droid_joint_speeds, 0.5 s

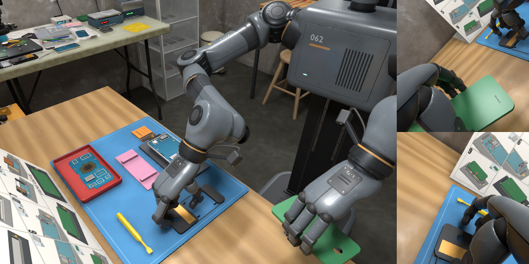R joints 57 40 -58 96 34 -80 78, 669 -77 819, 1 9 -100, 97 -23 -1, 35, tips 17 11 112, 27 81 113, 6 44 74, -13 40 67. L joints 61 76 -50 105 -102 63 -155, 570 164 911, -1 1 -100, -94 34 1, 67, tips 17 -6 124, 28 -90 125, 6 -90 125, -16 -90 121. Torso joints 522. Camera 933 226 1355, -58 -54 -61, -67 74 -1

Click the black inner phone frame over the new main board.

[-0.04, -0.01, -0.02, -0.01, -0.04, 0.04, 0.02, 0.64, 0.000, 0.000, 0.000, 0.000, 0.000, 0.000, 0.000, 0.000, 0.000, 0.000, 0.000, 0.000, 0.00, 0.00, 0.00, 0.00, 0.00, 0.00, 0.00, 0.46, 0.000, 0.000, 0.000, 0.000, 0.000, 0.000, 0.000, 0.000, 0.002, 0.000, 0.000, 0.000, 0.000]
